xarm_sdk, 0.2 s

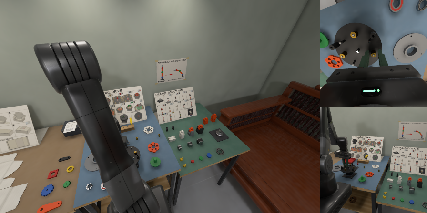R 396 51 91, 0 0 -100, 17 98 0, 26. Base. Camera -86 -29 740, 77 -27 -58, -33 -94 0
arm.set_servo_cartesian([396.1, 50.6, 90.8, 179.8, -0.1, 170.0])
arm.set_gripper_position(198)
base.move(0.0, 0.0, 0.0)

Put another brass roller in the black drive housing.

arm.set_servo_cartesian([397.4, 50.4, 102.0, 179.7, -0.1, 170.0])
base.move(0.1, -0.1, 0.0)
